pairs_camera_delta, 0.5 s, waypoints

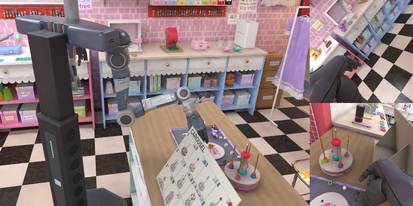R 241 171 1291, 37 81 45, 10 44 -89, 14, tips 15 26 124, 15 67 125, 6 43 75, -10 40 66, -21 39 60. L -485 -279 1817, -3 90 44, -16 43 -89, 96, tips 15 12 123, 21 -106 124, 4 -106 125, -13 -107 122, -28 -104 102. Base. Camera 858, 3 -90 -44

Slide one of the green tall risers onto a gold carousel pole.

R: position x=-60 y=+86 z=+4 rotation rx=+0.0 ry=+1.9 rz=+2.9 grip=+1 thumb thumb_x=+0 thumb_y=+0 thumb_z=+0 index index_x=-1 index_y=-1 index_z=+0 middle middle_x=+0 middle_y=+0 middle_z=+0 ring ring_x=+0 ring_y=+0 ring_z=+0 little little_x=+1 little_y=+0 little_z=-1 | L: position x=+0 y=+0 z=+0 | base forward=+0 left=+0 turn_left=+0.0
